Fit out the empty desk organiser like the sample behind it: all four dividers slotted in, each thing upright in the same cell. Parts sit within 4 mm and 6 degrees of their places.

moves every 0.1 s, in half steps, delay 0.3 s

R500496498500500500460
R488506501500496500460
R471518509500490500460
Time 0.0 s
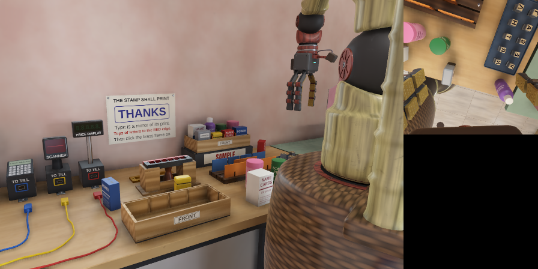C513 R586536492500600499566501575132e580401411

R452534516500478500500
R441542521500462500460
R435548520502450501460
R433548523502446501460
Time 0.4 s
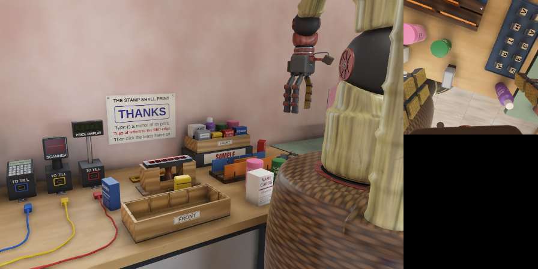C513 R582539493500600499562501578127e579402413

R435546520502446501460
R433546523500446502460
R433546523500446502460
R433548523502446501460
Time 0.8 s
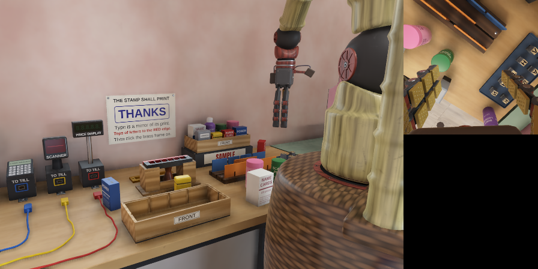C513 R569549499501600499532501595093e575407422

R435548522502446501460
R435548520502446501461
R433546523502448501500
R433546523502448501500
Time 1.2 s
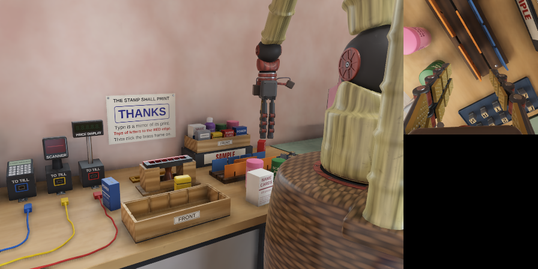C513 R556559504500600499495501600056e568413431

R441542521502458501500
R452534516500474502500
R469520510500488502500
hold
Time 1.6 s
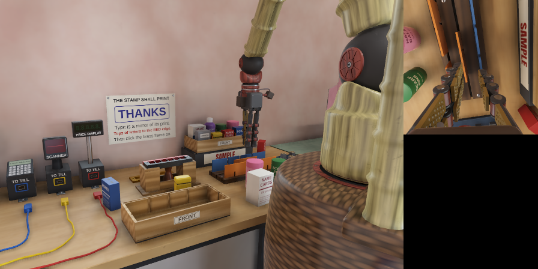C513 R543570509500600499459501591022e561421440

R497496497
R501494496
hold
hold
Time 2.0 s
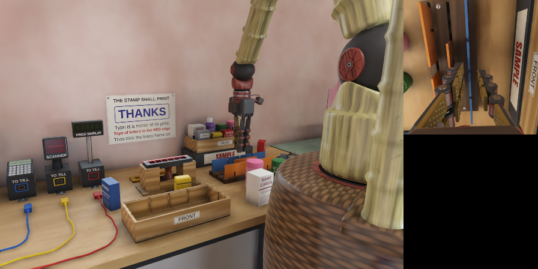C513 R537574511500600499452501587022e557425444

hold
R501494498
hold
R501494496
